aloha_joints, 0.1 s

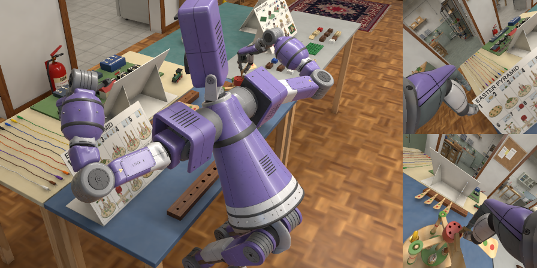R joints 144 115 -90 111 97 -72 -10, 358 -504 265, 9 3 -100, 99 11 10, 0, tips 16 35 124, 17 55 126, 7 45 63, -10 43 56. L joints 39 91 36 123 94 -97 35, 383 358 389, 0 0 -100, -100 -4 0, 24, tips 15 -19 124, 15 -75 126, 6 -43 74, -10 -40 66. Torso joints 375. Base. Camera -684 946 1167, 54 -61 -58, -74 -67 0
[0.684, 1.590, 0.633, 2.146, 1.642, -1.694, 0.617, 0.25, 0.015, -0.019, 0.124, 0.015, -0.075, 0.126, 0.006, -0.043, 0.074, -0.010, -0.040, 0.066, 2.508, 2.015, -1.566, 1.945, 1.693, -1.253, -0.177, 0.00, 0.016, 0.035, 0.124, 0.017, 0.055, 0.126, 0.007, 0.045, 0.063, -0.010, 0.043, 0.056, 0.375, 0.000, 0.000, 0.000]

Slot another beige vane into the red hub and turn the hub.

[0.684, 1.590, 0.633, 2.145, 1.642, -1.693, 0.617, 0.25, 0.015, -0.019, 0.124, 0.014, -0.075, 0.125, 0.006, -0.043, 0.074, -0.010, -0.040, 0.066, 2.505, 2.013, -1.577, 1.938, 1.698, -1.243, -0.194, 0.00, 0.018, 0.050, 0.119, 0.019, 0.040, 0.120, 0.007, 0.045, 0.063, -0.010, 0.043, 0.056, 0.375, 0.000, 0.000, 0.000]
